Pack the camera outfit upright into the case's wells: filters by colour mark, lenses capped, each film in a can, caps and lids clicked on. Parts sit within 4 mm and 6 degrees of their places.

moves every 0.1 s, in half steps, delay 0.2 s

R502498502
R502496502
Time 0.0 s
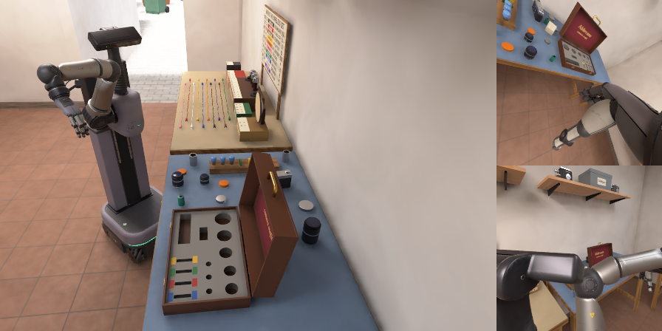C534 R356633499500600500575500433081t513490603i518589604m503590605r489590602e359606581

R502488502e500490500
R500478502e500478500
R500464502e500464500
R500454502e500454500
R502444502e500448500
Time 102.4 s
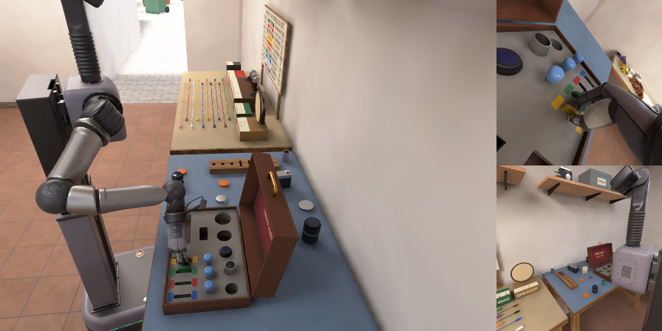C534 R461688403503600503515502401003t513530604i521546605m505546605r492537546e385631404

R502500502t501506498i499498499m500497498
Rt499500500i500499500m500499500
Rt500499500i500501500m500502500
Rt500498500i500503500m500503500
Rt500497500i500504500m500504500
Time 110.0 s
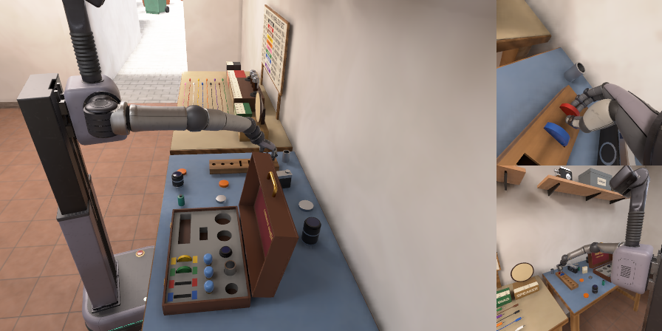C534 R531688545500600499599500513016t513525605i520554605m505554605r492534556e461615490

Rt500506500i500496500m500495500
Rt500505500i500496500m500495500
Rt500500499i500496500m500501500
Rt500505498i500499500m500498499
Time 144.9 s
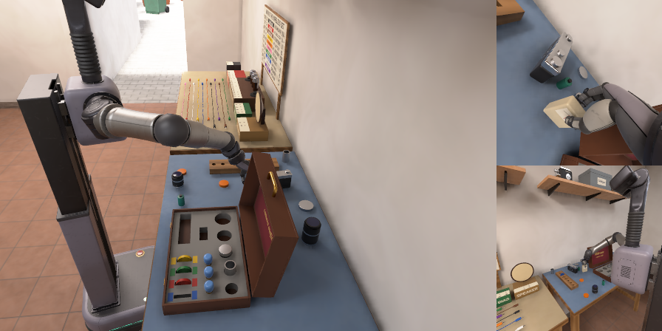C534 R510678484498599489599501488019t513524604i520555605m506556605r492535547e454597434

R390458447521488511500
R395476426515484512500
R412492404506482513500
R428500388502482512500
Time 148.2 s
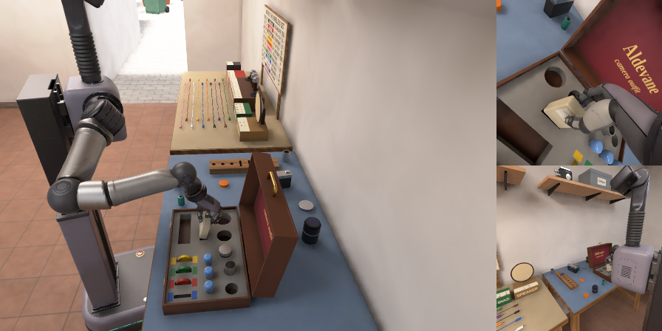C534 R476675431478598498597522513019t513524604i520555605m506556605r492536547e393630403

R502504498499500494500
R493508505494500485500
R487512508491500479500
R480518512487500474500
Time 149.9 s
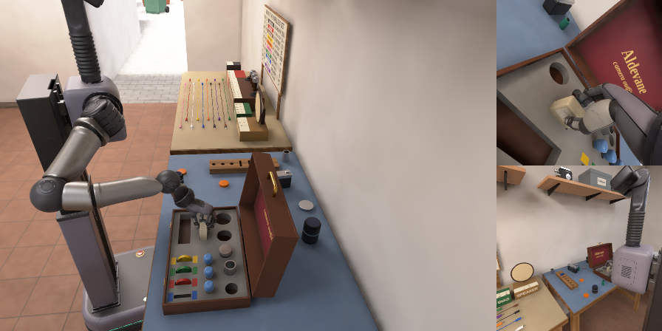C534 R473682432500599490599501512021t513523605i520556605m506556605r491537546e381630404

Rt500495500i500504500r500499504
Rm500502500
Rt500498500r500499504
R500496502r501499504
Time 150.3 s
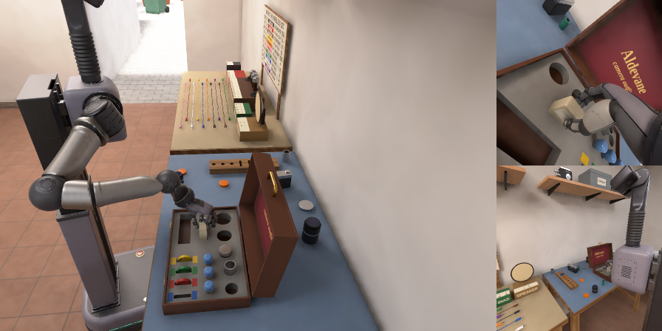C534 R473682432501599490599501512029t513519605i520561605m506561605r491536547e382628403

R500486502r501499504
R500474502r500499504
R500458502
R503448506t500496500i500503500m500504500
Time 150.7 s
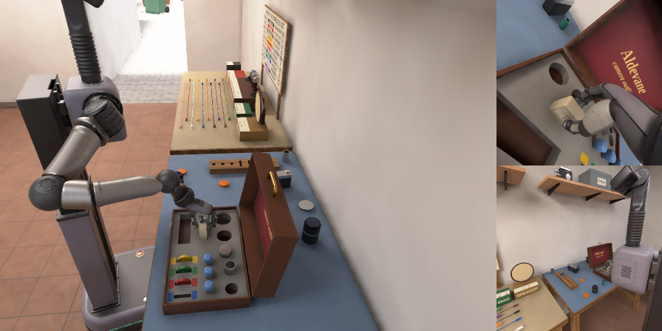C534 R473681432500599490599501512032t513517604i520562605m506561605r492534553e381628403

R515446526502500502500
R527452554504500503500
R537470586508498503500t500499500
R538488610508498503500
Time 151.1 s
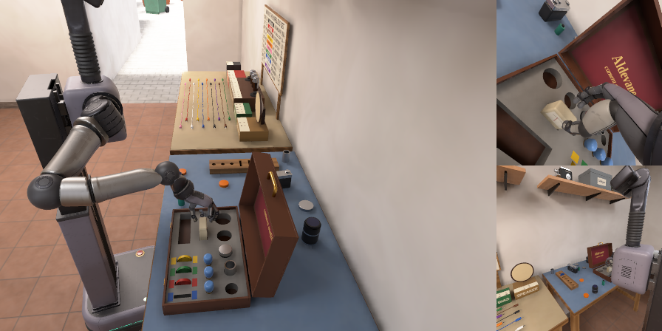C534 R473673433500599490599501512037t513515605i520564605m506564605r491534555e382627403

R538502622507500505500
R540508626507502505500
R548510623506504503500
R555510618504504501500
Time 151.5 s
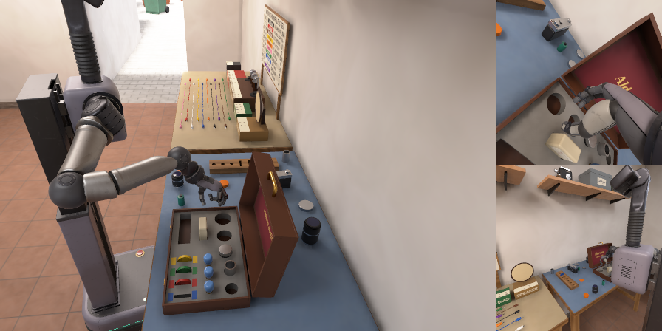C534 R479670450498600494599503513039t513513605i520565605m506565605r491534555e399623401

R568508612502506500500
R579506603500508498500
R593504593498512498500
R602500582497514496500
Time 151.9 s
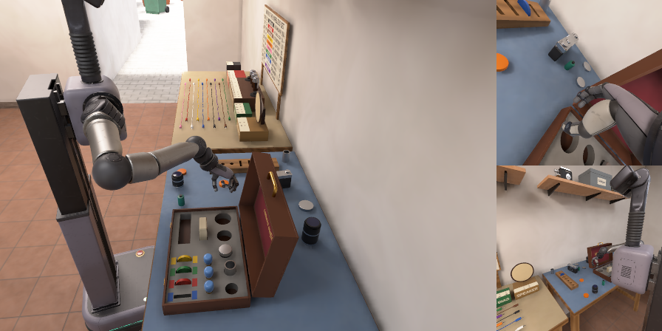C534 R489672470496600497599504510039t513513605i520565605m506565605r491534555e426610407

R610498571497514496500
R615500558497516496500e577480605
R620506538501518496500e562502595
R620512522505520495500e550516583
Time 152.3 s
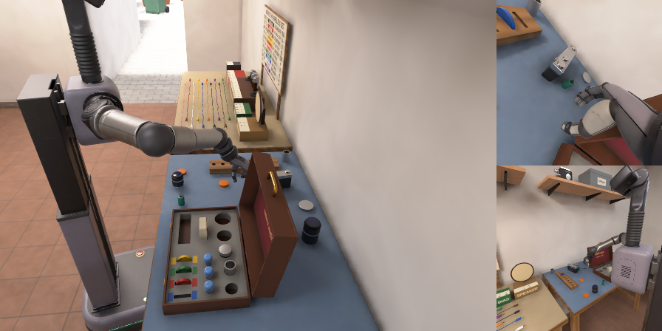C534 R506673485497600495600503502039t513513605i520565605m506565605r491534555e448597426

R602524507509520495500e536524565
R576532502511518495500e526528550
R545526498e514524528
hold
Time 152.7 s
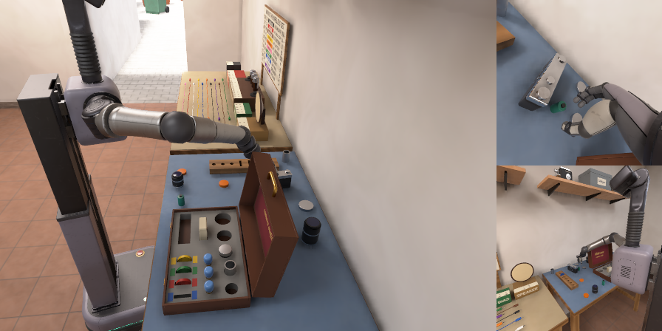C534 R527675490498600497600501491039t513513605i520565605m506565605r491534555e458599442

hold
R498498500
hold
hold
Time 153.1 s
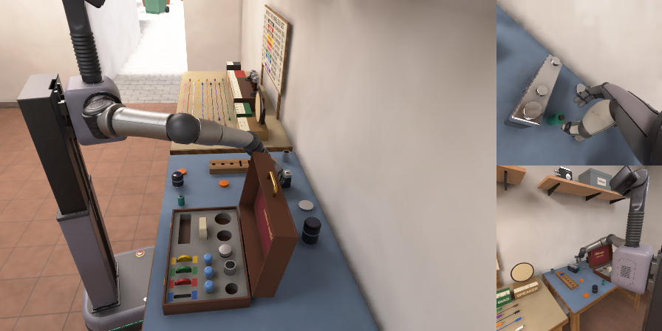C534 R533679490499600500599501486039t513513605i520565605m506565605r491534555e460602446

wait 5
R496496499
hold
hold
hold
R494518499t500501500i500499500m500499500
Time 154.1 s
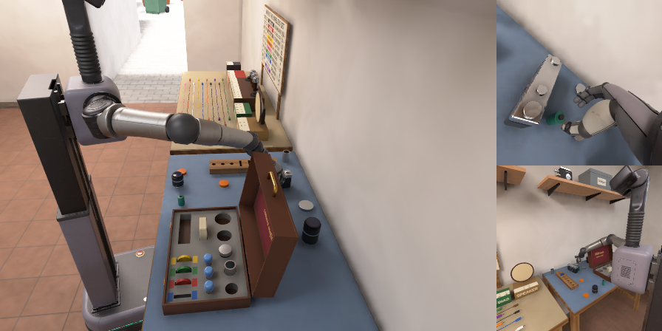C534 R532678490500600500599500486039t513513605i520565605m506565605r491534555e460601445

R492538499t500506499i499497499m500497499r500500499
R494556499500502500500t500501500i500499500m500499500r501500500
R496556499t500504500i500498500m500498500
R498546502t500502500i500498500m500497500
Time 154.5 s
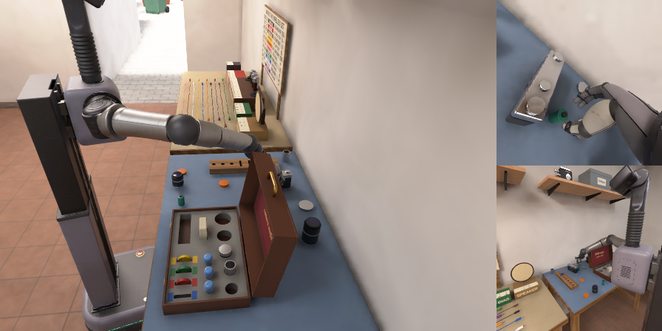C534 R532682489500600500599500486034t513516604i520563605m506564605r491534555e460603446

R498530502t500510500i500489500m500489500
R498514502t500502500i500499500m500499500
Rt500507499i500497499m500497499r499500498
Rt500499500i500499500m500495500r499500500
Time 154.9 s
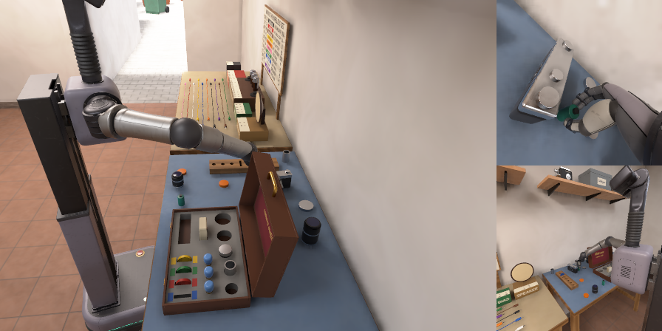C534 R532690489499600500599501485023t513522604i520557605m506557605r492534555e461607448

Rt500503500i500497500m500497500
Rt500506498i499495499m499497499r500500499
Rt501508498r500500497
Ri499496499m500497499
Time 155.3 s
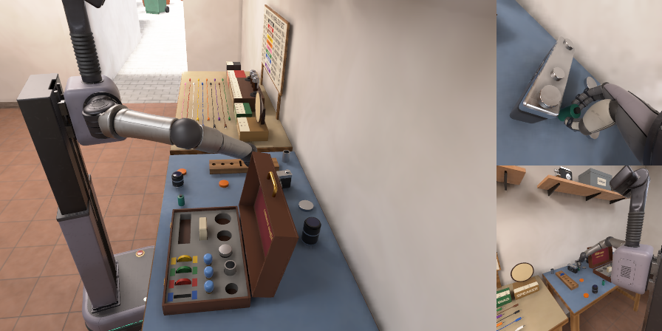C534 R532691489500600500599500485021t513522604i520556605m506555605r491534555e461607449

Rr500500498
Rr500500498
Rt500507499r500500498
hold
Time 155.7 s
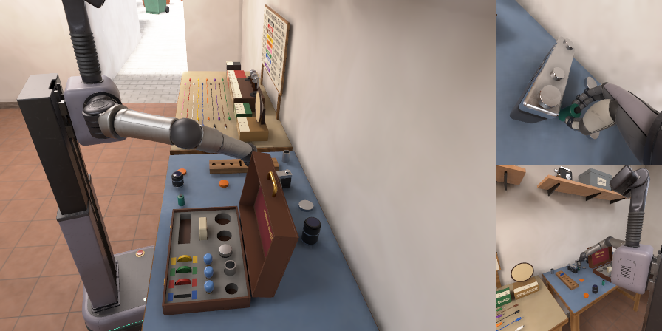C534 R532691489500600500599501485019t513524604i520556605m505555605r491534552e461607449

Rr500501498
hold
hold
R498490502i500495499r500501498
R498482502t500508498
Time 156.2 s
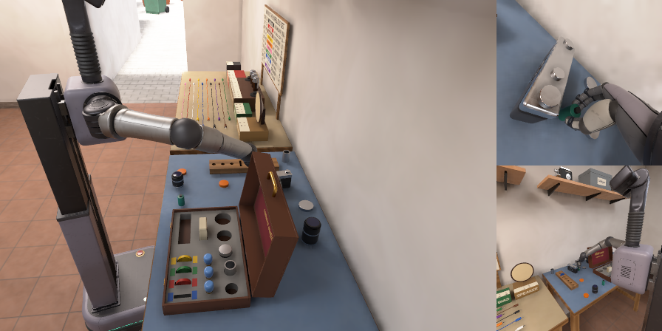C534 R532691489500600500599500485019t513524604i520556605m505555605r491535549e461607449

R498470502
R494462499t501509498i499495499m500496499
R475444491502502498500
R450428483503504496500i499494499
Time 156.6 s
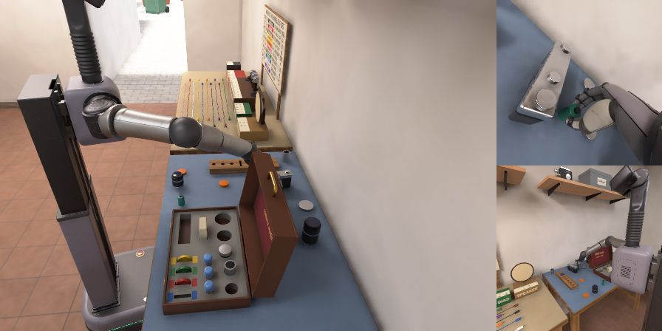C534 R532687490500600500599500485019t512524604i520556605m505555605r491536547e461606448

R419424483504506497500e460468420
R397430488502508498500t501511497m499495498
R382444494500510500500
R374458495498512500500
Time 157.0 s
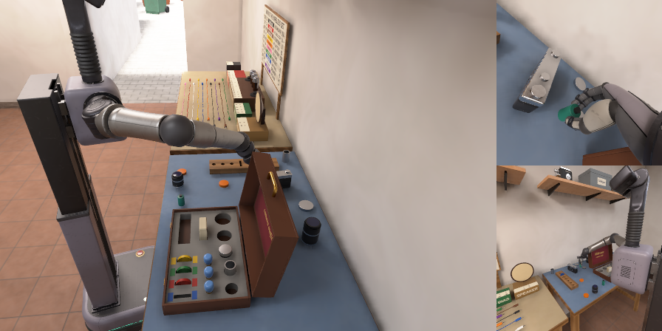C534 R523676487502600502598499483019t512524604i520556605m506555605r491536547e457600439

R373472481498512500500
R380480458496512499500
R399486428494512499500
R418492404494512497500
